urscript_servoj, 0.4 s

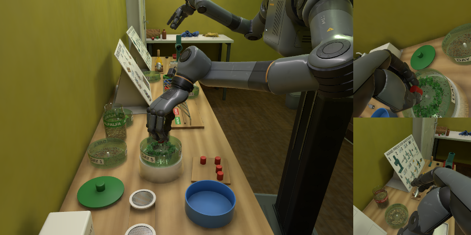R joints 0 59 6 128 21 -92 110, 539 -450 1135, 56 12 -82, 22 -97 1, 96, tips 17 -13 122, 29 106 123, 6 107 125, -18 107 121. L joints 9 70 -39 125 17 -88 101, 481 358 921, 0 8 -100, -67 -74 -6, 10, tips 17 -33 123, 25 -61 125, 6 -59 124, -13 -54 121. Torso joints 723. Base. Camera 384 983 1273, 8 -90 -43, -100 -9 1
servoj([0.0062, 1.0219, 0.1113, 2.2300, 0.3731, -1.6050, 1.9117]) # right
rq_move(0) # right
set_thumb([0.017, -0.013, 0.122]) # right
set_index([0.029, 0.106, 0.123]) # right
set_middle([0.006, 0.107, 0.125]) # right
set_ring([-0.018, 0.107, 0.121]) # right
servoj([0.1494, 1.2280, -0.6828, 2.1856, 0.2908, -1.5392, 1.7640]) # left
rq_move(228) # left
set_thumb([0.017, -0.033, 0.123]) # left
set_index([0.025, -0.061, 0.125]) # left
set_middle([0.006, -0.059, 0.124]) # left
set_ring([-0.013, -0.054, 0.121]) # left
set_torso([0.723])
set_base([0.000, 0.000, 0.0000])

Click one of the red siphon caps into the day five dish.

servoj([0.0072, 1.0219, 0.1104, 2.2319, 0.3729, -1.6070, 1.9128]) # right
set_index([0.029, 0.106, 0.124]) # right
servoj([0.1455, 1.2251, -0.6861, 2.1827, 0.2813, -1.5326, 1.7675]) # left
rq_move(255) # left
set_thumb([0.018, -0.039, 0.121]) # left
set_index([0.024, -0.055, 0.123]) # left
set_middle([0.006, -0.058, 0.124]) # left
set_base([0.000, 0.000, 0.0003])
